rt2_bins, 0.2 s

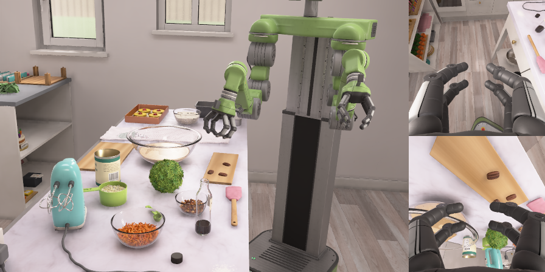R 581 -95 1027, 33 -9 -94, 28 96 1, 40, tips 18 -28 131, 18 28 131, -18 28 131, -18 -28 130. L 475 386 1155, 64 30 -71, 43 -90 0, 31, tips 18 24 147, 18 -23 147, -18 -24 147, -18 23 147. Base. Camera 1854 785 1519, -77 -56 -30, -60 80 3

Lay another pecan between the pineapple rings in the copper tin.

0 134 151 104 127 134 146 173 128 128 128 128 128 128 128 128 128 128 128 128 128 128 128 128 128 128 193 128 128 128 128 128 128 128 128 128 128 128 128 128 128 128
